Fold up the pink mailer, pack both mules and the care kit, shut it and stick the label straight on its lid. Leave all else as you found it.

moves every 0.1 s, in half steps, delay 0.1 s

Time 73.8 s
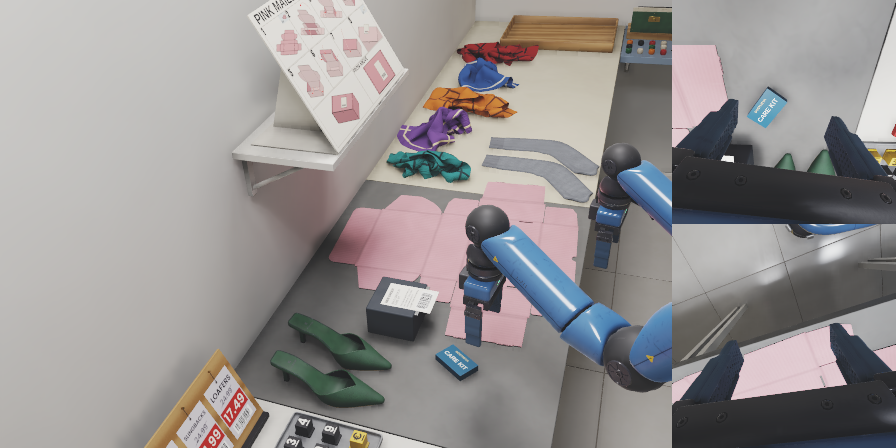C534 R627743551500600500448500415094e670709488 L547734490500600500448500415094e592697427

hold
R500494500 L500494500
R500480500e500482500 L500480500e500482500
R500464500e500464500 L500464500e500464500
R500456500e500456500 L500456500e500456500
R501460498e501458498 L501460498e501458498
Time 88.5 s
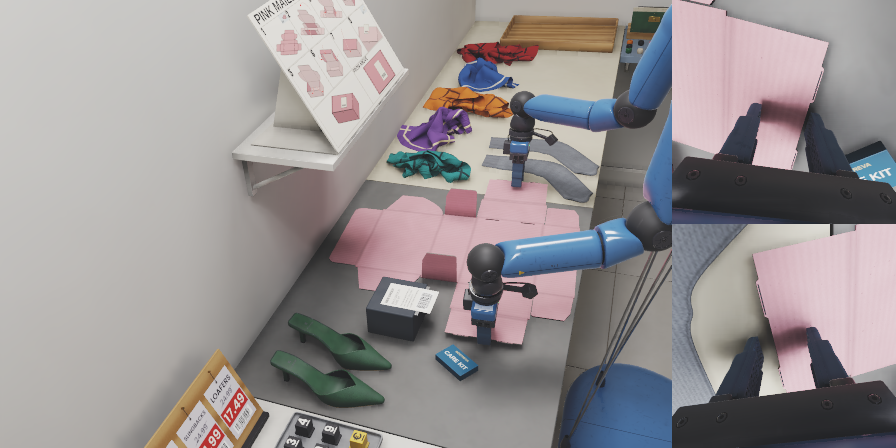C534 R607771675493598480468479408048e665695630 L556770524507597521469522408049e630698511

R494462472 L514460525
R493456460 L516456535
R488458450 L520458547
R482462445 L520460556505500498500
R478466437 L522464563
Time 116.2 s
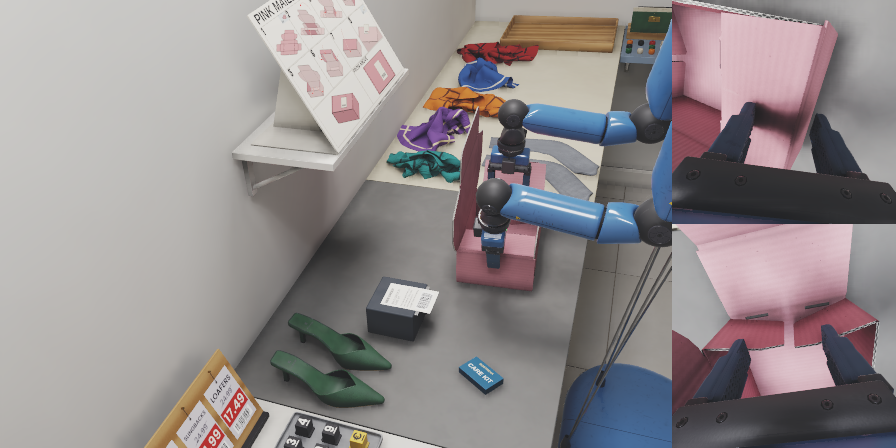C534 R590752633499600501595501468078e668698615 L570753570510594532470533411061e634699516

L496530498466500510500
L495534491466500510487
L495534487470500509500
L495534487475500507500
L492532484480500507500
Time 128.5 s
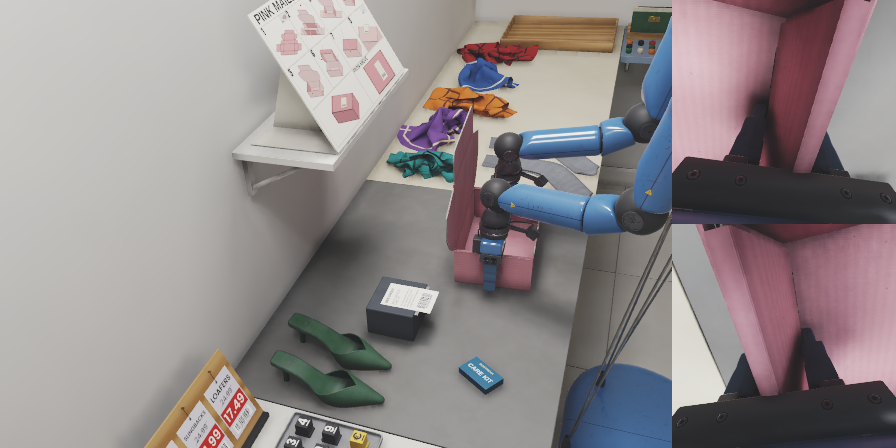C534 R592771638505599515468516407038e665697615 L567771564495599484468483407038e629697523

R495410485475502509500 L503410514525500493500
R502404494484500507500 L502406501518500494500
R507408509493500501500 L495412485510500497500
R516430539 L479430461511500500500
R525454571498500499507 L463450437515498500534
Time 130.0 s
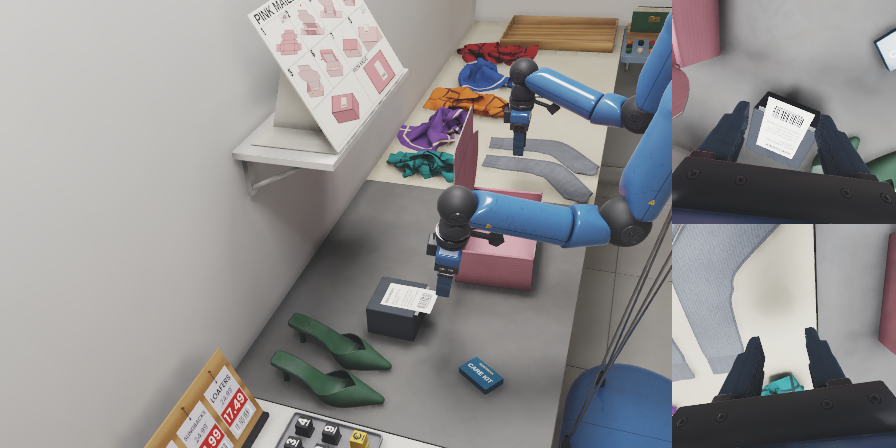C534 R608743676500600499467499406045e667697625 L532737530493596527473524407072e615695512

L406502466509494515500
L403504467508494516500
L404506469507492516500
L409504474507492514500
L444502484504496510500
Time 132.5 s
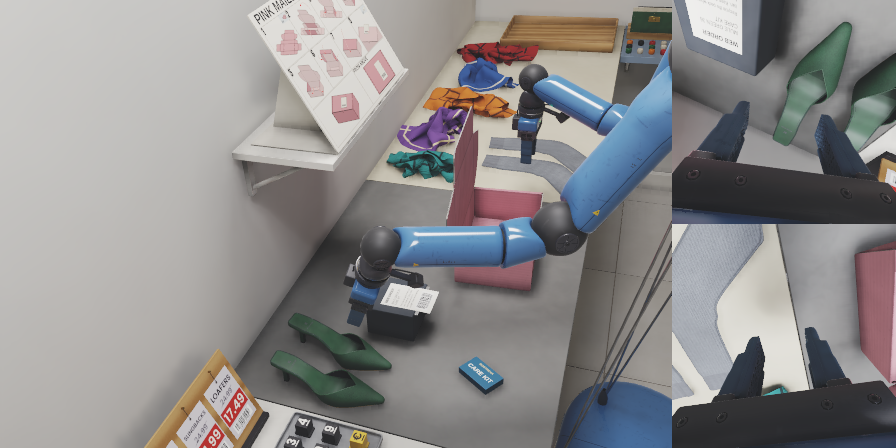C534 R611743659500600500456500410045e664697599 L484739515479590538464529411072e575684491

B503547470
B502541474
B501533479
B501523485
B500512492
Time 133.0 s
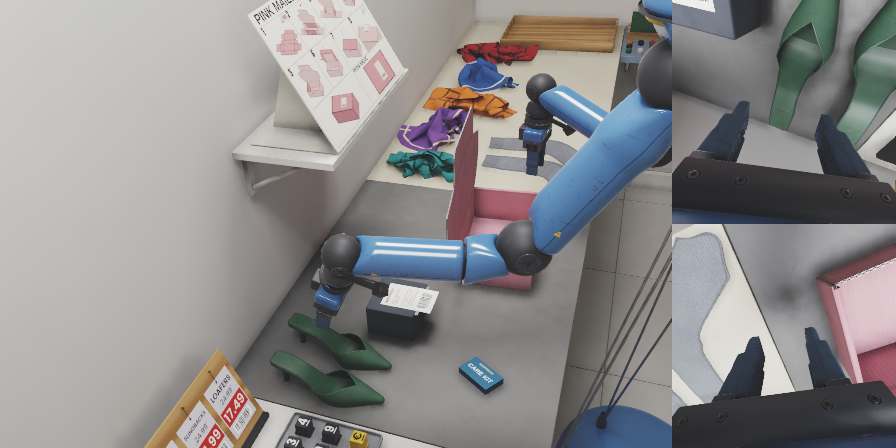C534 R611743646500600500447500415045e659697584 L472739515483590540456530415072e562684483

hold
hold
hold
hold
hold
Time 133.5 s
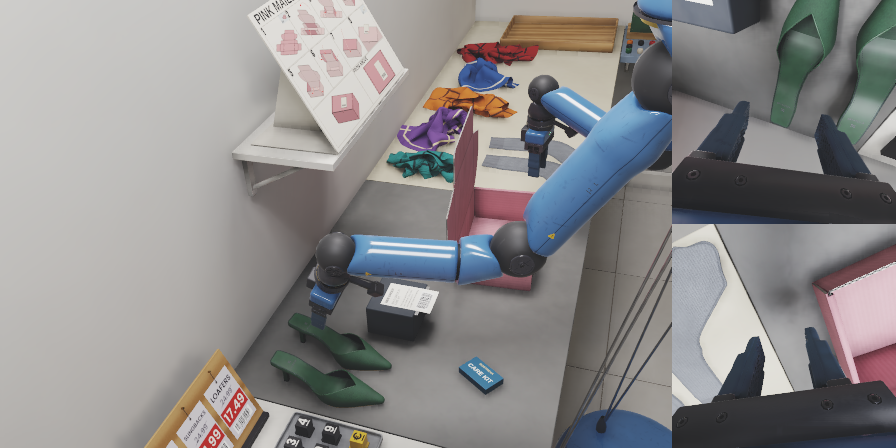C534 R613743645500600499446499416045e659697582 L471738516483590540455529416072e560684482

hold
R499504497 L499506497 B500500500
R502518501e500518500 L502516501e500518500
R503534503e500536500 L503530503e500536500
R501542503e500544500 L503540503e500544500
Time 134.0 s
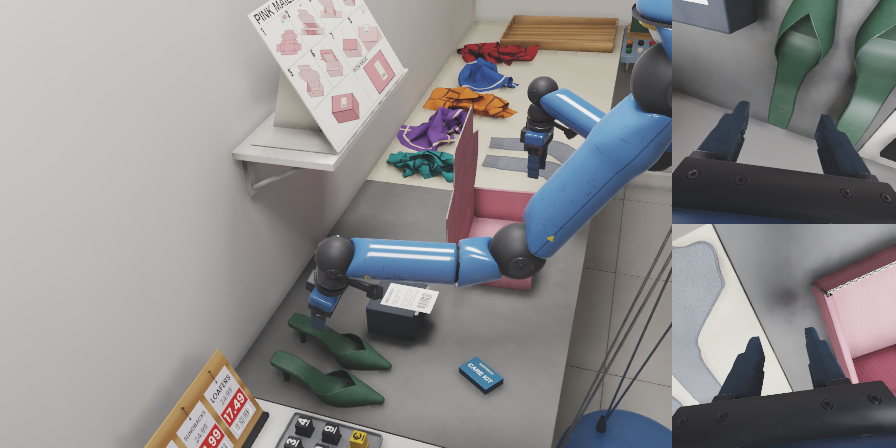C534 R612746645500600500446500416045e659700581 L470742515483590540455529416072e560688482

R500538500e500542500 L500540500e500542500
R499528497e500532500 L499530497e500532500
Re500514500 L499512497e500514500
hold
hold
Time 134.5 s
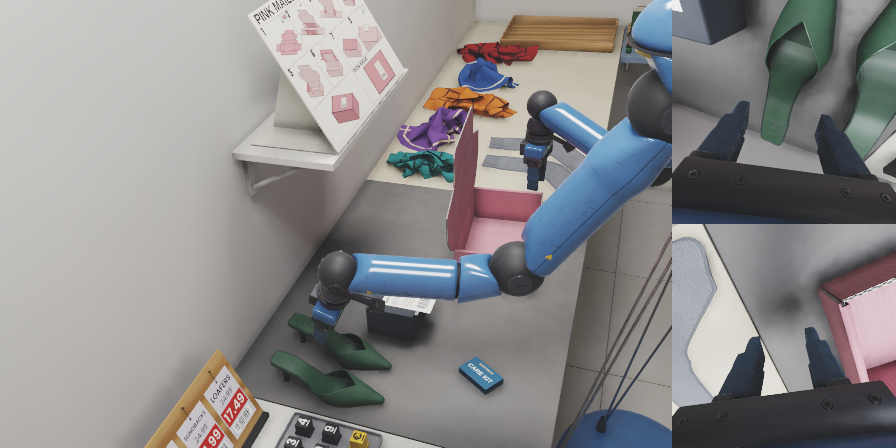C534 R612753645500600500446500416045e659707582 L470749516483590540455529416072e560695482

hold
hold
L489526517503500499500
L479552535
L480564539
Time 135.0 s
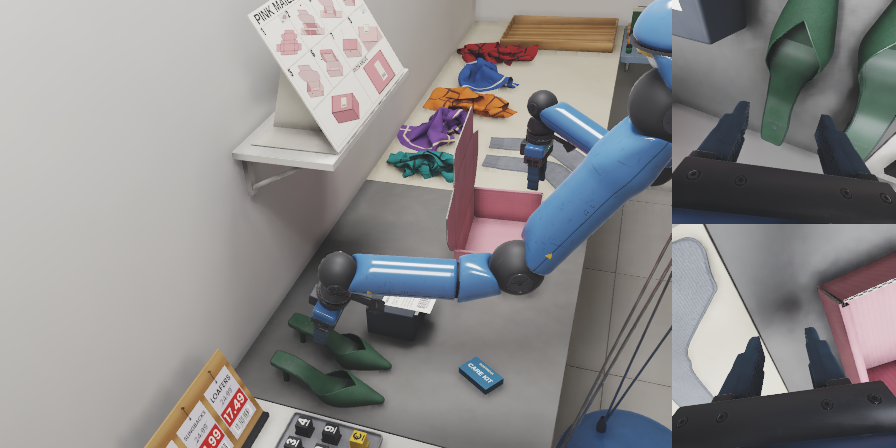C534 R612753645500600500446500416045e659707582 L469753518484590541455531416072e556692484

L484564534500500500495
L489552526
L495536517
L499518508501500503495
L499506502
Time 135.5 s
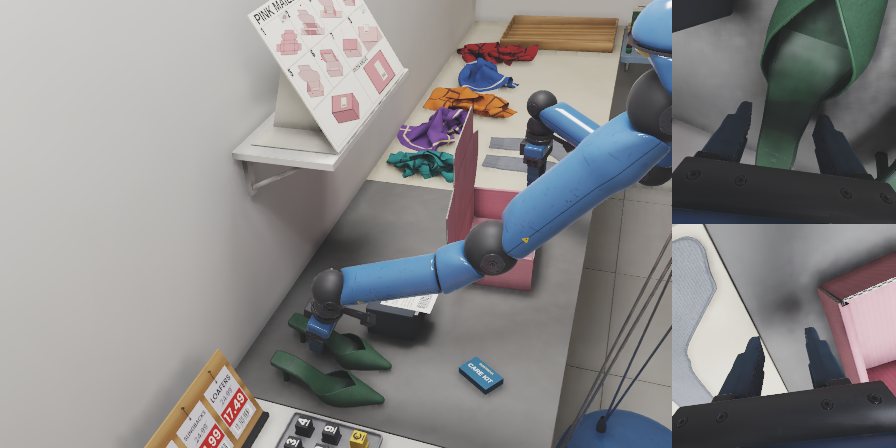C534 R612753645500600500446500416045e659707582 L466766525484590541455531416067e549685488

L498500499500500500495
R500500500
L500498500500500500495
hold
L502500501500500500495
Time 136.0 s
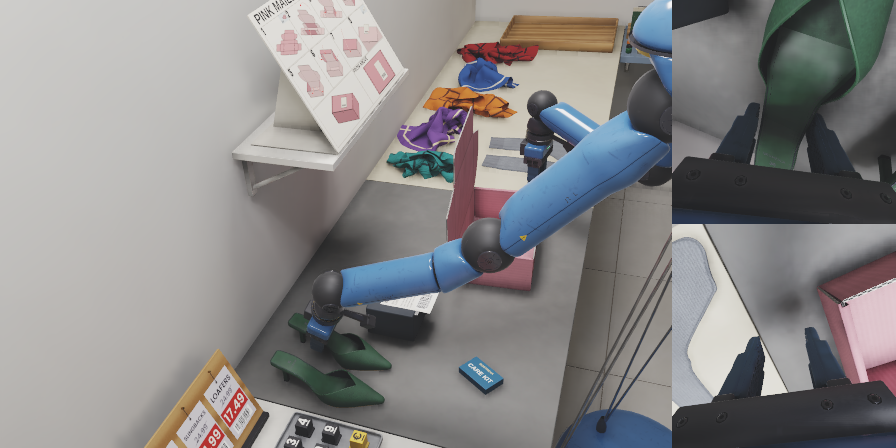C534 R612753645500600500446500416045e659707582 L465767526484589542455531416052e548685488

hold
L501500498500500500495
hold
hold
L503496499500498500495
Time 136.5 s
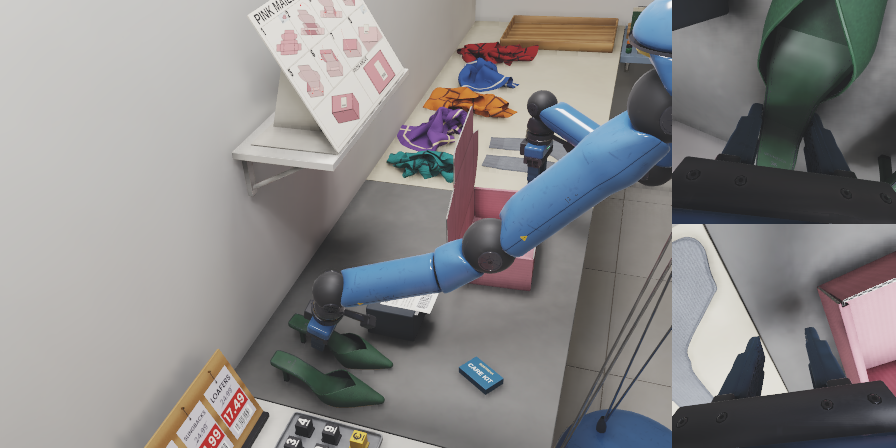C534 R612753645500600500446500416045e659707582 L466767526483589542455531416045e548685488

L512482496499494497495
L523462492499488497505
L538448487499482497505
L552438484499478497505
L562436486499474497505
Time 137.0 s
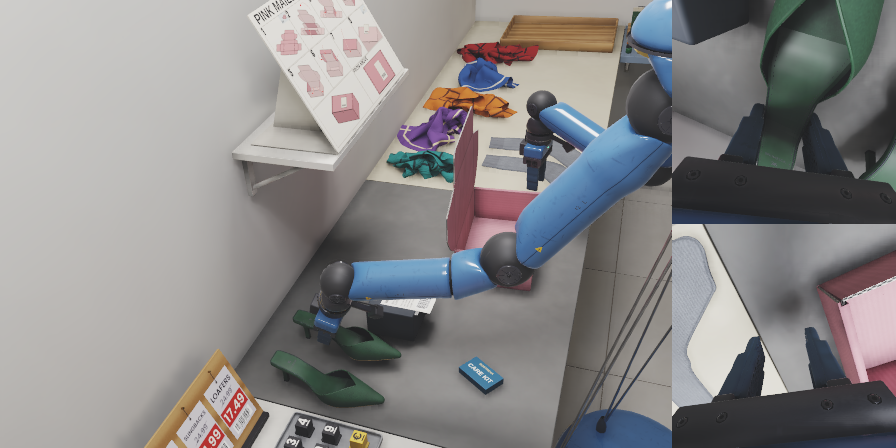C534 R612753645500600500446500416045e659707582 L470760524481590539463531412043e559694486

L572436488499470497500
L582442495501466498505
L590452502500464500500
L595462511499462502500
L598470519499462502505
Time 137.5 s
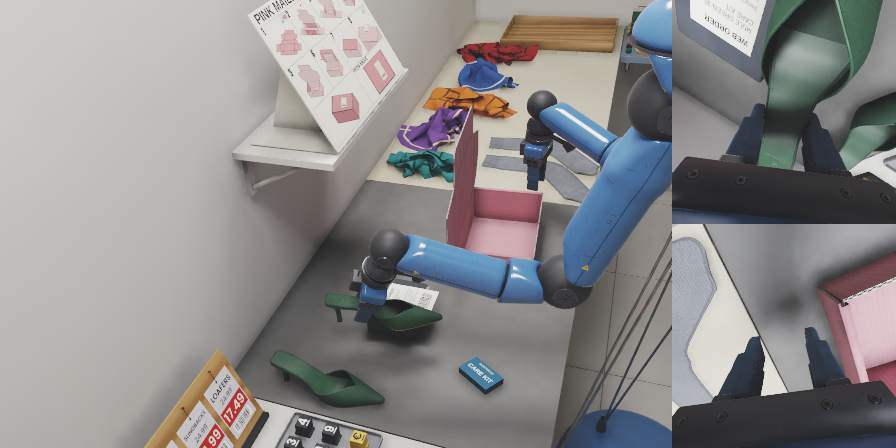C534 R612753645500600500446500416045e659707582 L491744521472590532491530405041e584705483

L598478525502464501500
L598484529502466501500
L599488534502466501500
L598490536502464501500
L595494541504464502500
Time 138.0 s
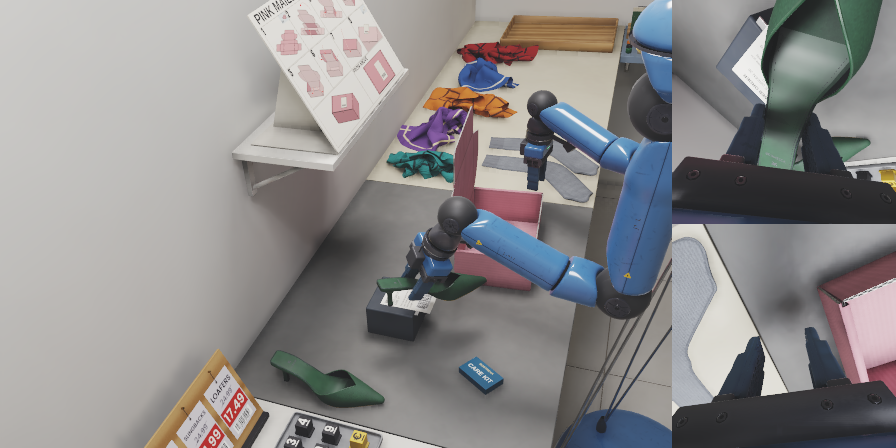C534 R612753645500600500446500416045e659707582 L518738528461590520523531408041e607709478

L591496548504464502500
L585496556504464500500
L578498569504464500500
L570500578503464499500
L565502585502464496500
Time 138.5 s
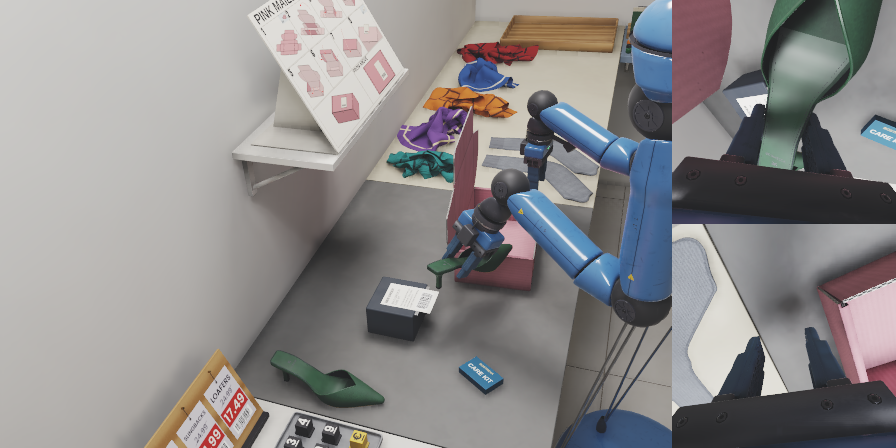C534 R612753645500600500446500416045e659707582 L544737544453588506556535424041e609709476

L556502590502466496500
L550502594501466498500
L547502597500466500500
L540502597499468497500
L536502597499470497500
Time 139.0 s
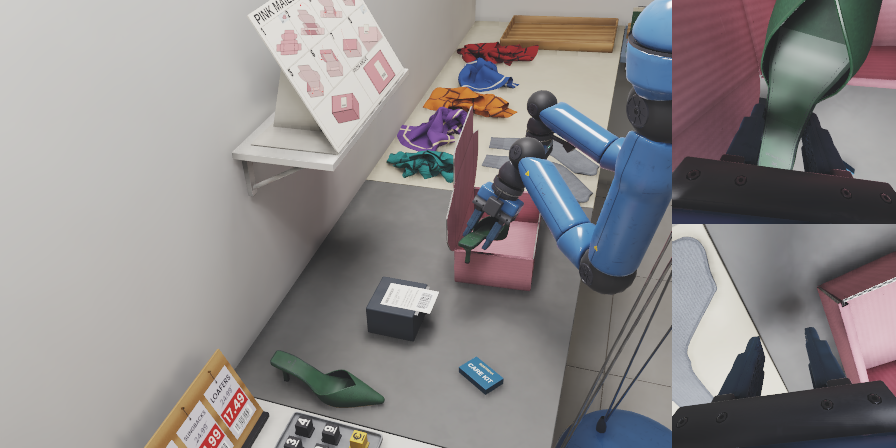C534 R612753645500600500446500416045e659707582 L558738567454588492576534444041e604707497

L533502598499468497500
L530500590499472497500
L525500571500478496500
L517500544502484496500
L508498516
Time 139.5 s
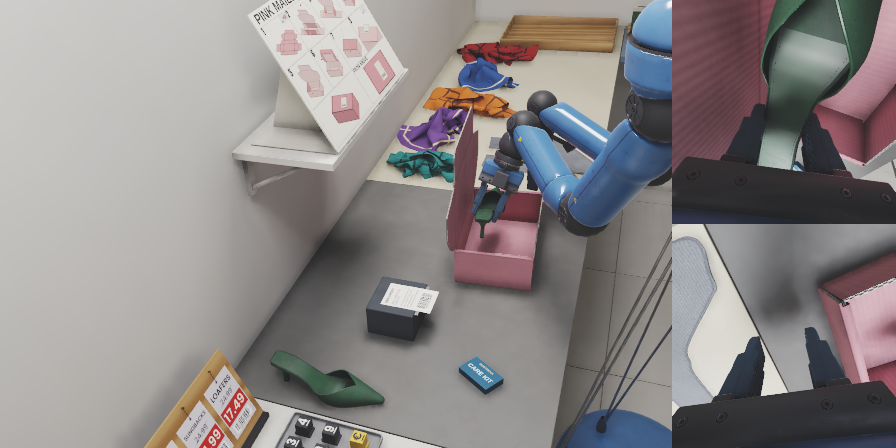C534 R612753645500600500446500416045e659707582 L566739591460589478589531466041e602695525

L502498501
hold
hold
hold
hold
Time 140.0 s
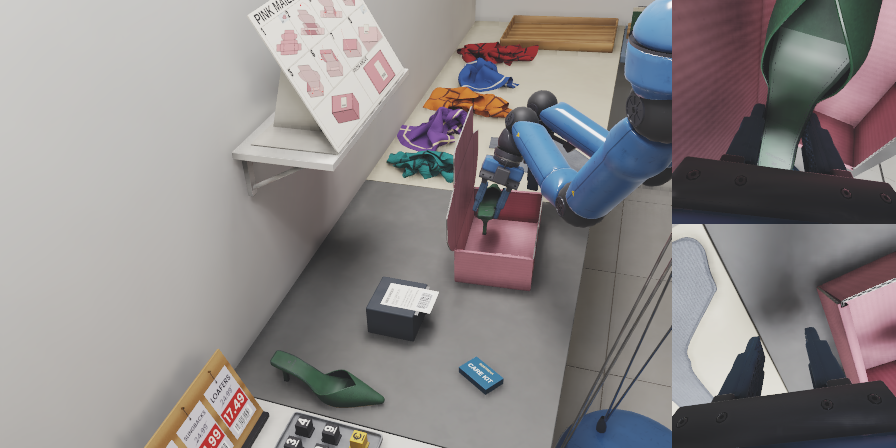C534 R612753645500600500446500416045e659707582 L567739593462589477590531469041e602693528

L501498503
hold
L500498500500500500500
hold
hold
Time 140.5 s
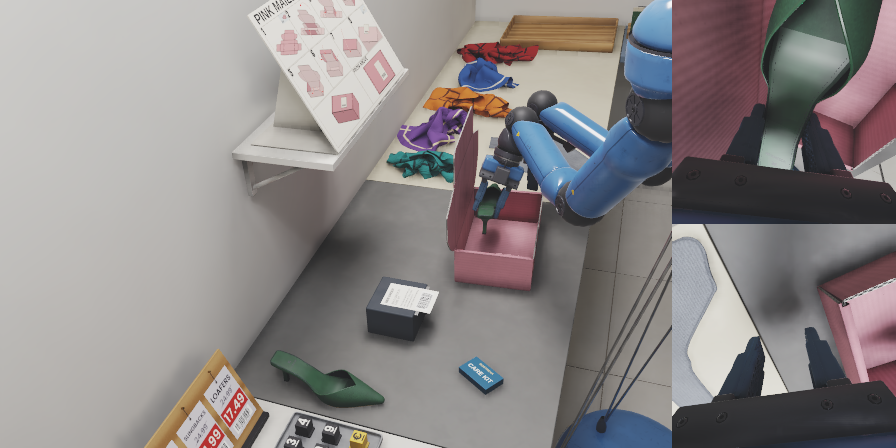C534 R612753645500600500446500416045e659707582 L567739594462589477590531469041e602693528

L500514500506506502500
L497532501511512505500
L495554502514516508500
L491570505516518509500
L490580504511512505500
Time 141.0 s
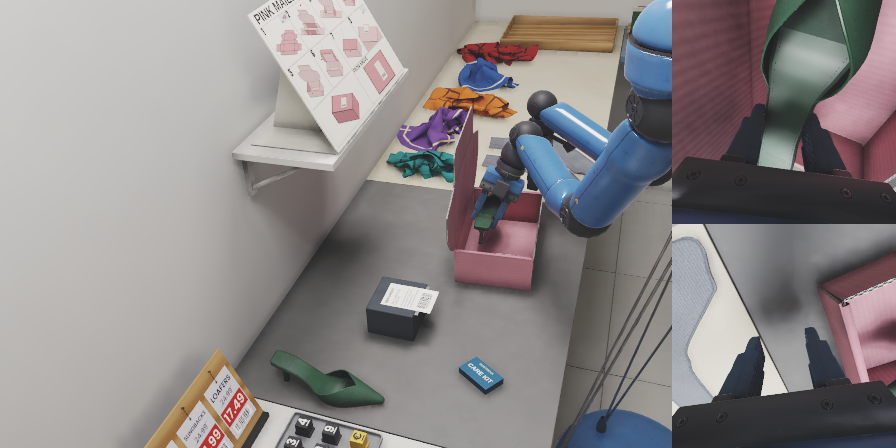C534 R612753645500600499446500416045e659707582 L566748594456589488585537464041e603696523

L490578504
L494564504
L497546501502502501511
L500524500
L501508498
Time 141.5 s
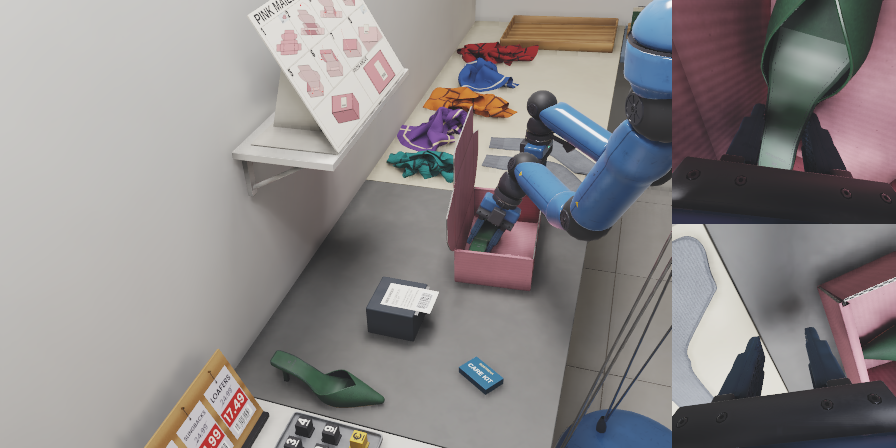C534 R612753645500600499446500416045e659707582 L564765595454588493583540462041e603697522

L503502499501500498500
hold
hold
hold
hold
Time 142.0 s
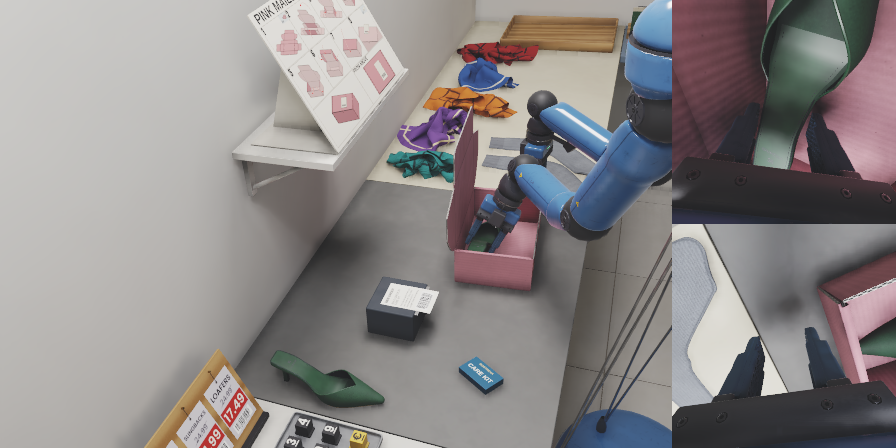C534 R612753645500600500446500416045e659707582 L564766595455589493583540462052e603697522

L506476500
L512452498
L514440486496512498500
L515436469493524497500
L507440451491530496500
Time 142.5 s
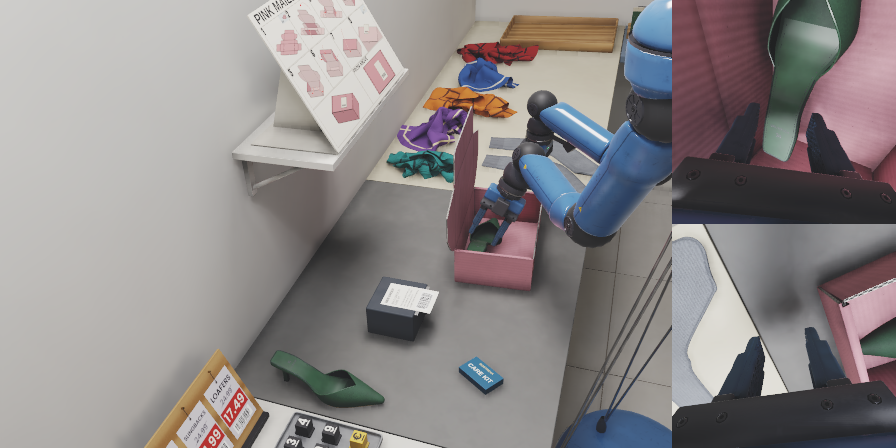C534 R612753645500600499446500416045e659707582 L567755593455589495581538456052e604699518

L495450433491534496520
L483458420490536498500
L476464410489534500500
L468474405488532502500
L460484402488532504500
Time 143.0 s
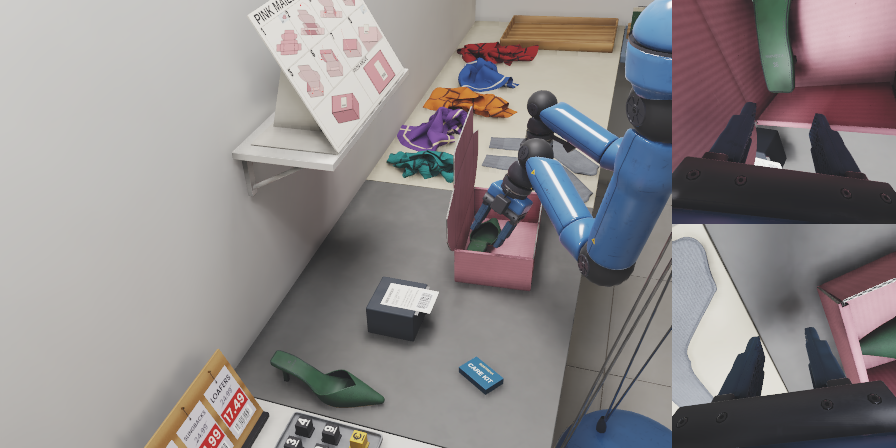C534 R612753645500600499446500416045e659707582 L564743573456590501563532430066e605707498

L454490401487528505500
L448496405489526506500
L441502411489524506500
L435504415487524505500
L426508422487522505500
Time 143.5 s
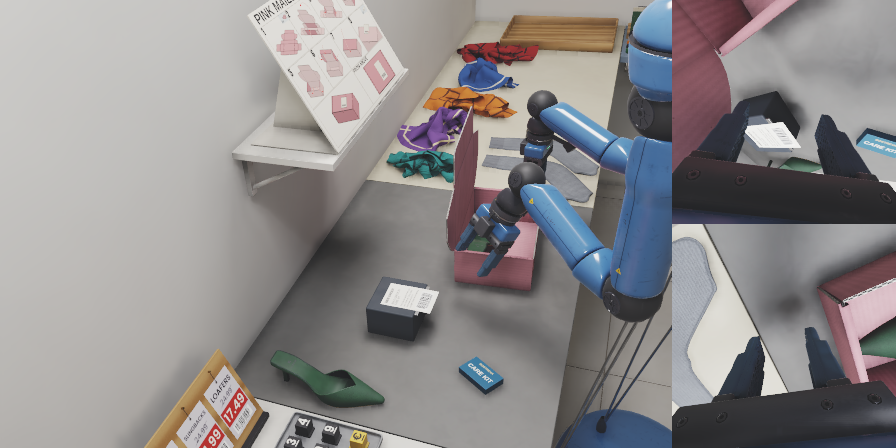C534 R612753645500600500446500416045e659707582 L550741547453588504541526413072e609709476

L419510428487522505500
L414512435489522506500
L412512440489520506500
L409512443490520504500
L407510447492520503500
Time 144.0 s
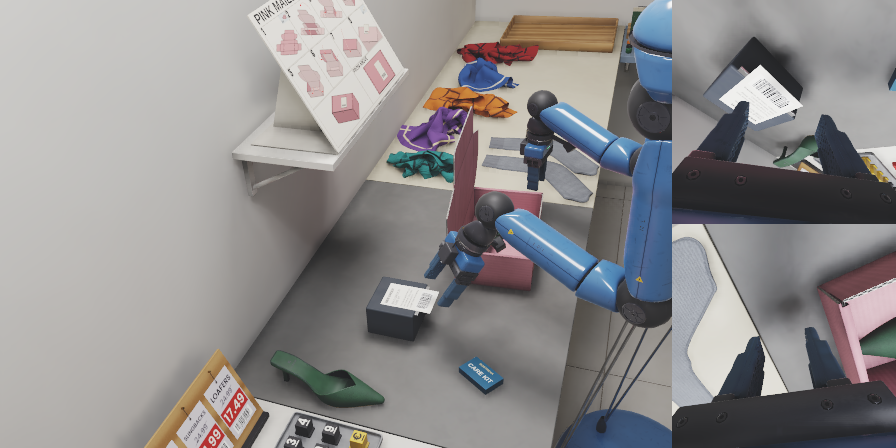C534 R612753645500600500446500416045e659707582 L524745527450587505519516403072e613709473

L406510449493520501500
L406510449493522501500
L406510449494522500500
L406510449496522498500
L406510449499524497500
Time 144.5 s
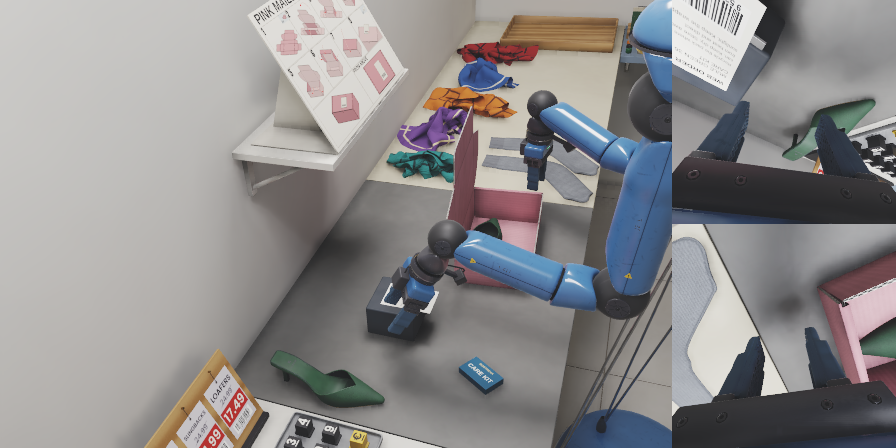C534 R612753645500600500446500416045e659707582 L499748513452587511498511401072e601709479

L411510448500526496500
L411508448500526496500
L411506448500526496500
L411506448502528496500
L415506448502526494500
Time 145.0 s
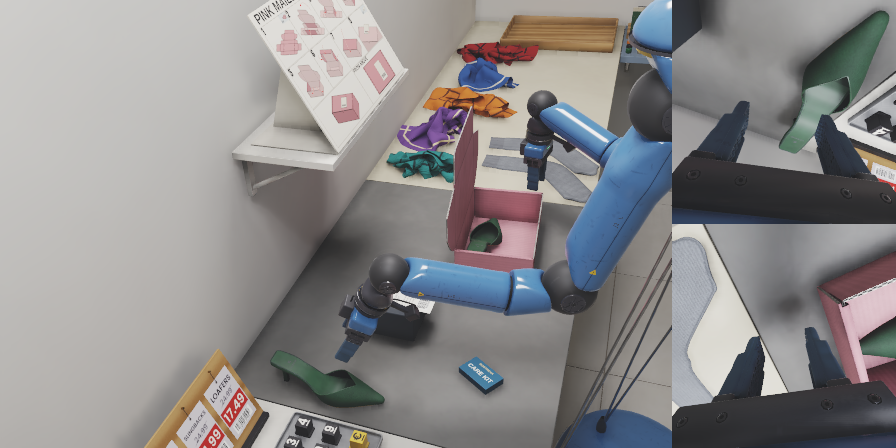C534 R612753645500600500446500416045e659707582 L476750500459589521476512404072e582705480

L433504457502522496500
L452502470499516497500
L476500486
L494498498500502500500
hold
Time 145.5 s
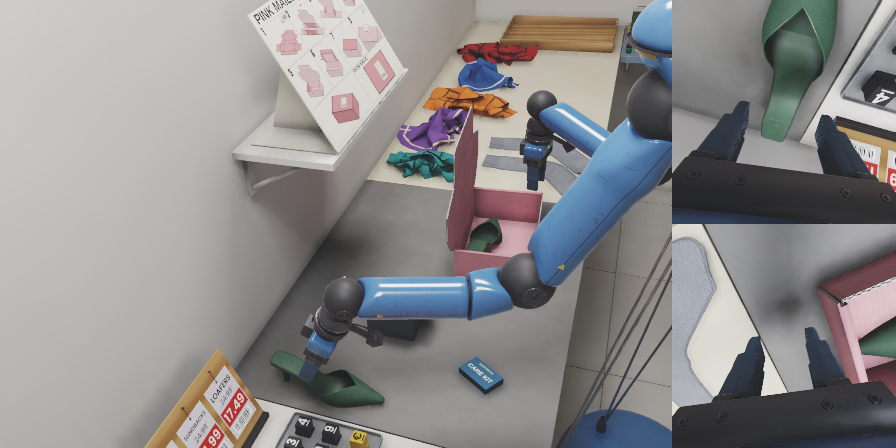C534 R612753645500600500446500416045e659707582 L463751492466590528462514409072e563697476

hold
L493524506500498500500
L482550512
L478558517500498500500
L480554518500498500495
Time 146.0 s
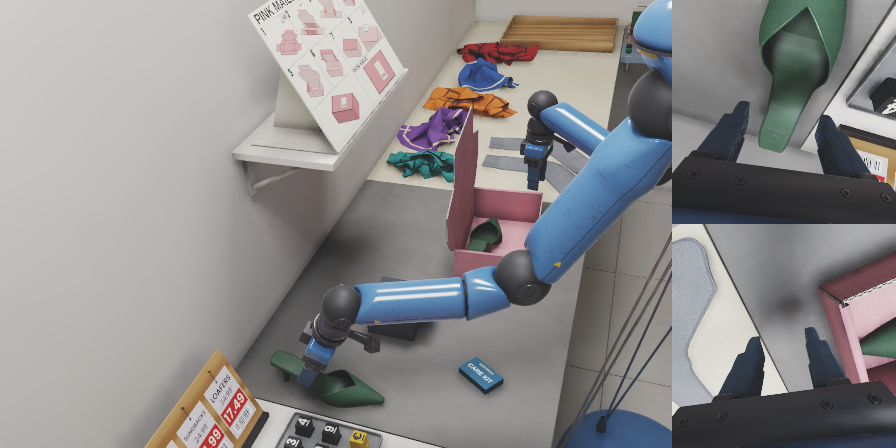C534 R612753645500600500446500416045e659707582 L460758494466590528463514408072e561695477

L486544514
L490530509
hold
L500502500500500500495
hold
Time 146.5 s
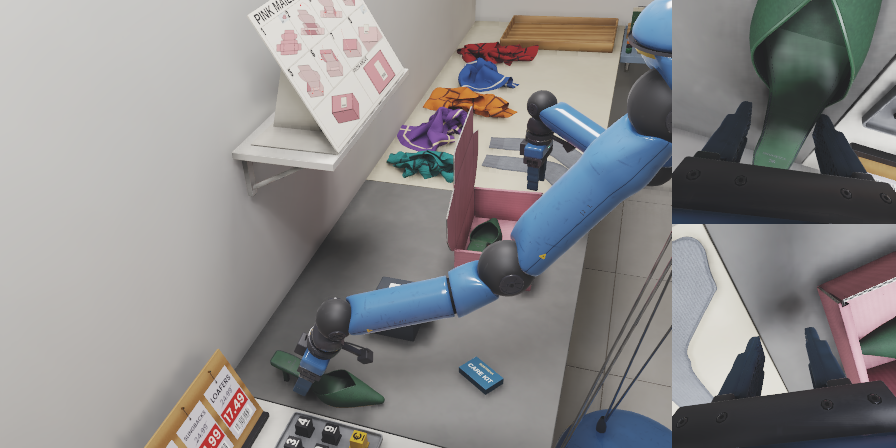C534 R612753645500600500446500416045e659707582 L457767497466590527464514408063e554690478

L500500500500500500495
hold
L500498500500500500495
hold
L500500500500500500495
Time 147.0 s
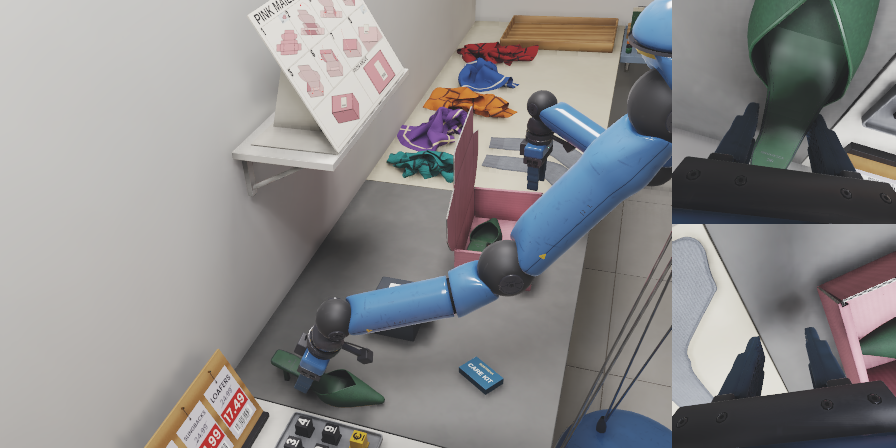C534 R612753645500600500446500416045e659707582 L457767496466590527464514408053e554690478

hold
L500500500500500500495
hold
L502500501500500500495
hold
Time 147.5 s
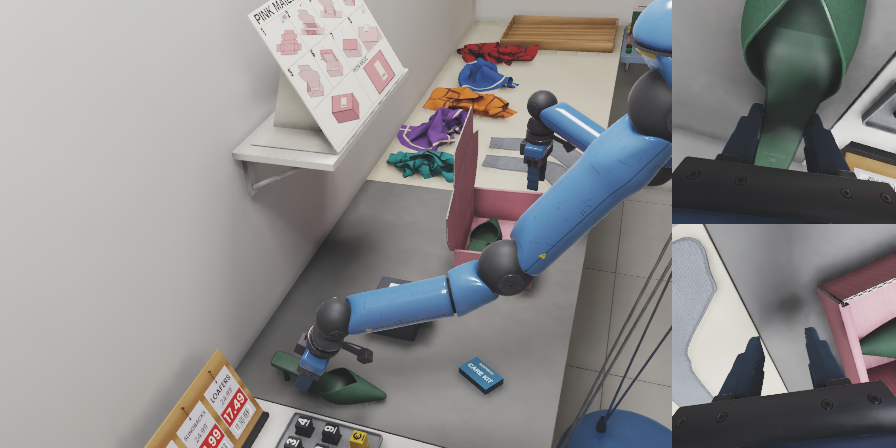C534 R612753645500600500446500416045e659707582 L457767496465590527463514408045e554690478

L500502500500500500495
hold
L503500499500500500495
L514488502500504500500
L533472505500510500505
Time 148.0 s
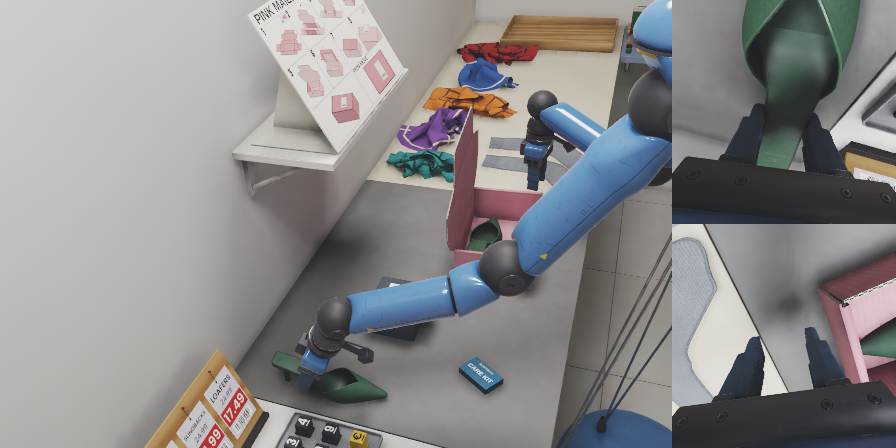C534 R612753645500600500446500416045e659707582 L458767497466590527463513408042e554691478

L558456511499514502500
L581446518499518502505
L593448525497520501500
L596456529497520501500
L597464531500520500505
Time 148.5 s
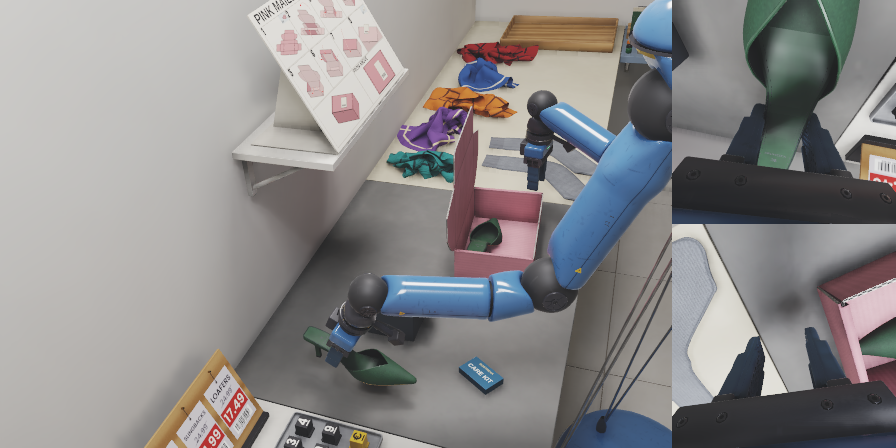C534 R612753645500600500446500416045e659707582 L477755501468590530449511415041e573702478

L597468533500520500500
L596470535500520500500
L600472536498520499500
L601476539498522499500
L600478541501522498500
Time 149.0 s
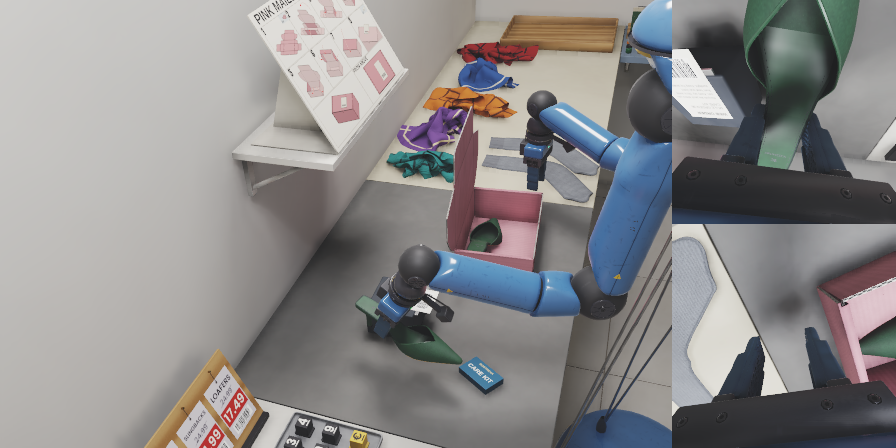C534 R612753645500600500446500416045e659707582 L504746510474590534434509425041e595708478

L599480543501522498500
L596482546501524498500
L594486551501524498500
L595488554499526497500
L595488558499528497500
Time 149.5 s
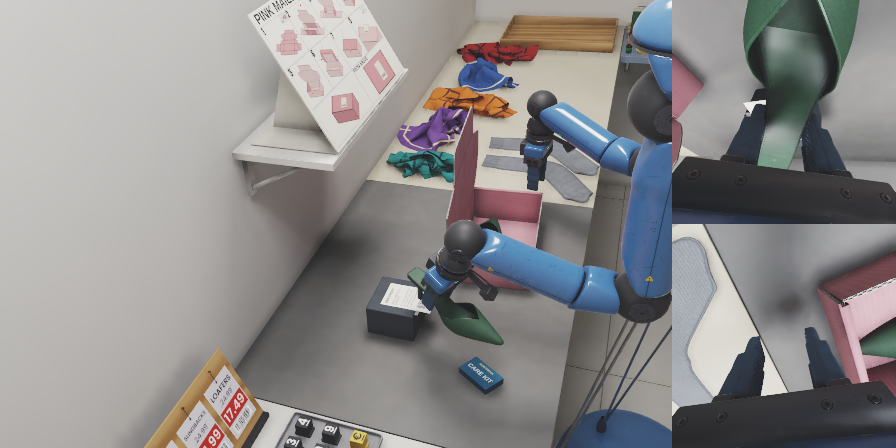C534 R612753645500600500446500416045e659707582 L531741522483591539420510441041e613709475

L593490562501528498500
L587492566502528496500
L583494571502530496500
L576494579502532496500
L569494585503532497500
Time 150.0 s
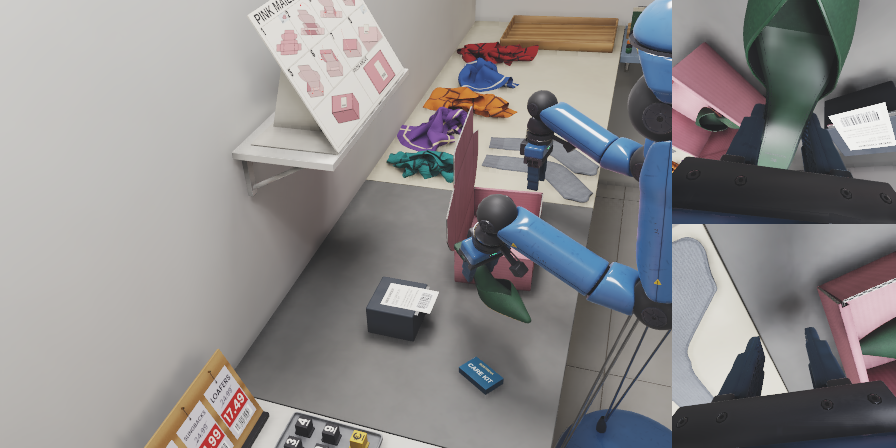C534 R612753645500600500446500416045e659707582 L555739540495591541407511465041e619709469

L562496590502530496500
L558498595502530496500
L555496598502530496500
L550496598501528498500
L548496600501528498500
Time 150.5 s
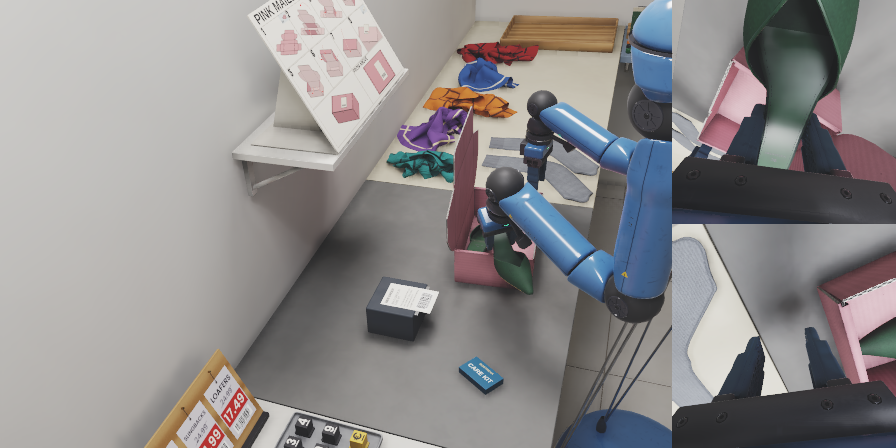C534 R612753645500600500446500416045e659707582 L573738567510591541401513495041e608709479

L545498601503528499500
L543498600503526499500
L543498602501526498500
L540498603500526500500
L539500600502526501500
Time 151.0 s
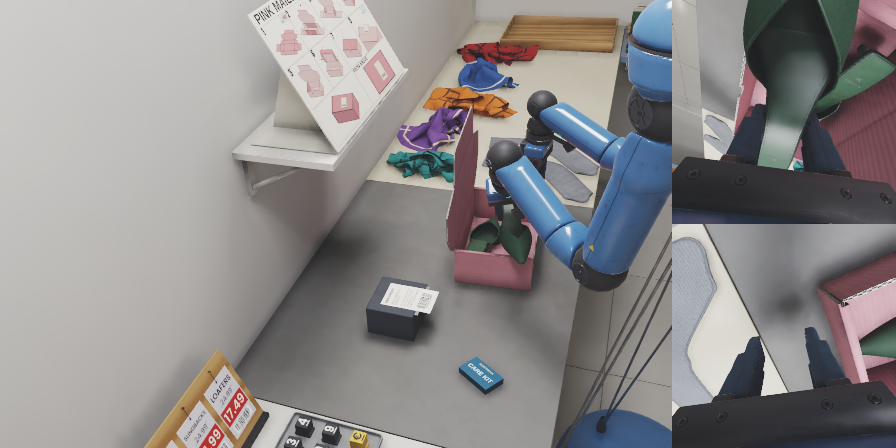C534 R612753645500600500446500416045e659707582 L583738592520590538403514517041e601707495

L531500582503522499500
L523500559503516499500
L513498531
L504498510500502500500
hold
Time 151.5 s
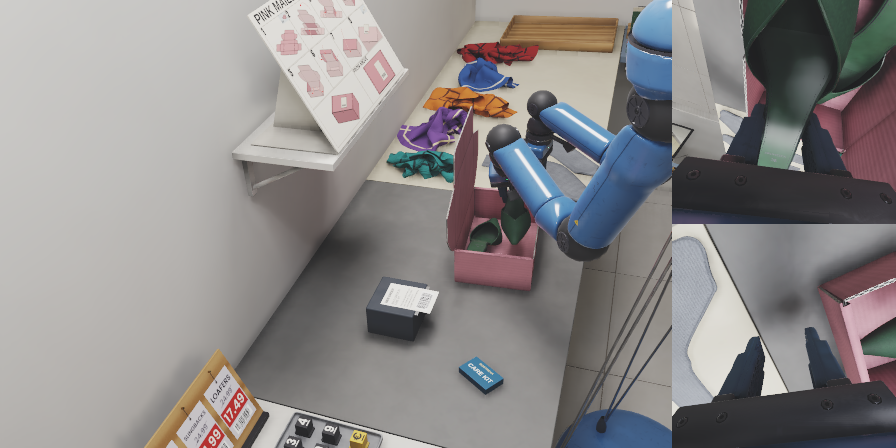C534 R612753645500600499446500416045e659707582 L590739608525590536406514532041e598702511

L500498500
L500500500
L500514500500506500500
L502534501501512498500
L499554502499514497500
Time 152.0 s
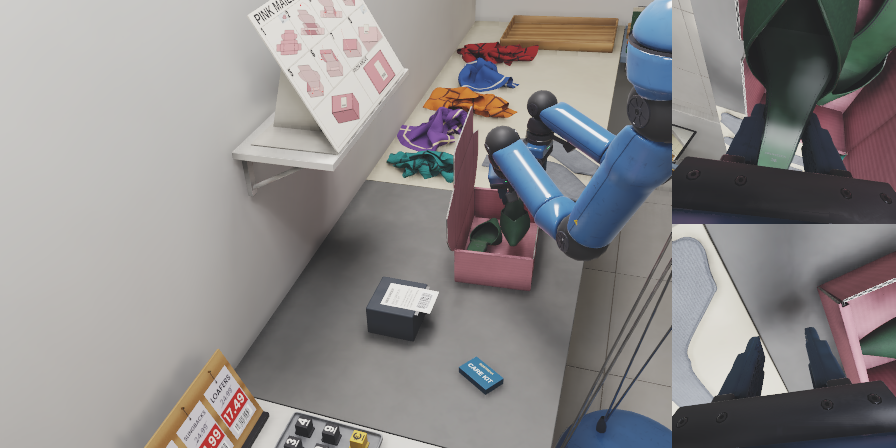C534 R612753645500600500446500416045e659707582 L590741608527590535407514535041e598701512

L499570502499516497500
L497578501501510498500
L498576499
L499562497
L499546497500500500510
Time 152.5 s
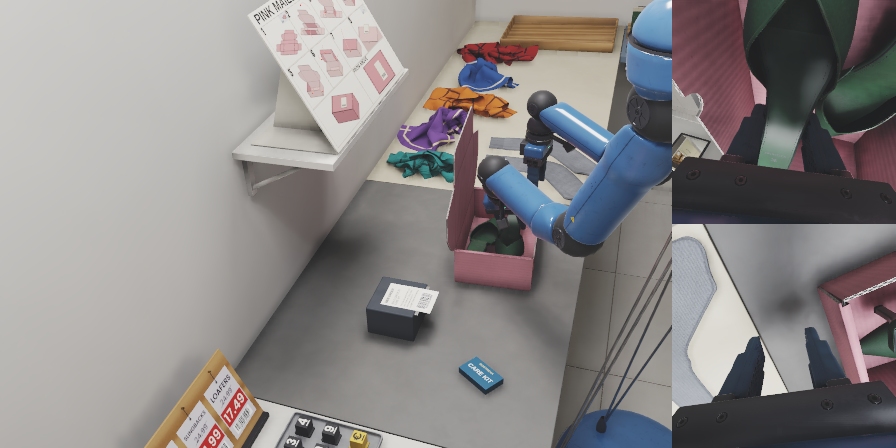C534 R612753645500600500446500416045e659707582 L590761608532589532411516543041e597700514

L500524500500500500509
L500508500
hold
hold
hold
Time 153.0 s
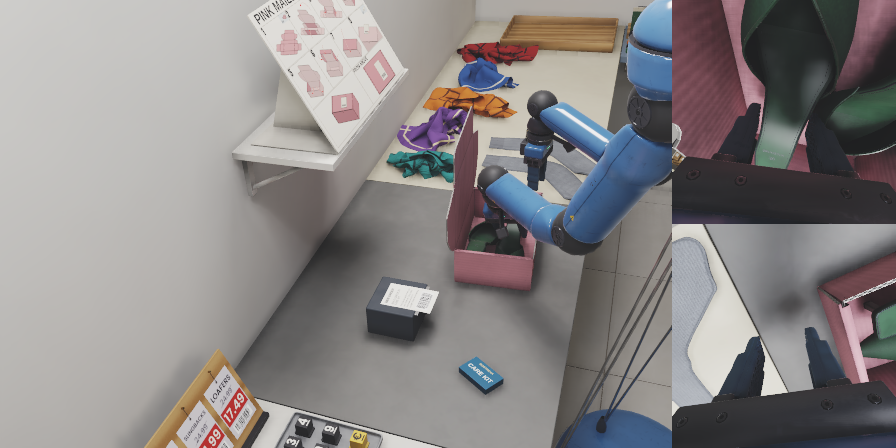C534 R612753645500600500446500416045e659707582 L590766608532589533411516543050e596700515

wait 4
L501500498
hold
hold
L496478494
L491454490
L480434479497494503500
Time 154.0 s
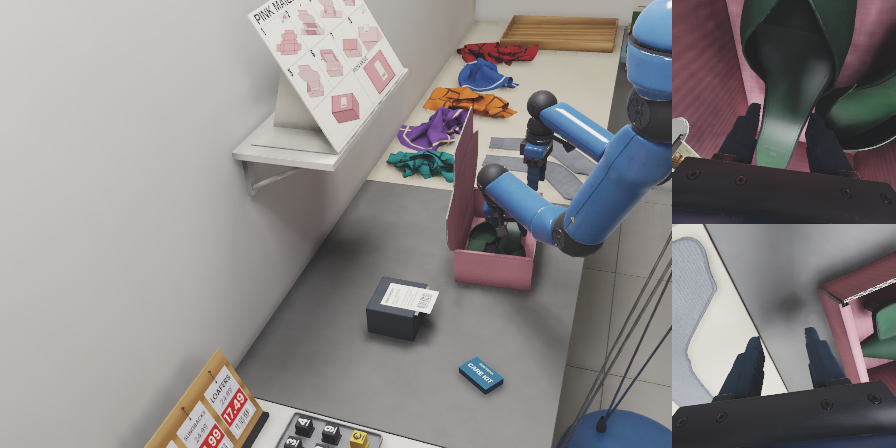C534 R612753645500600499446500416045e659707582 L589761607532589533411516543050e597701513

L469424464490486504500
L465432443485480505500
L464448425483476504525
L465464410481476503500
L466476404481478503500
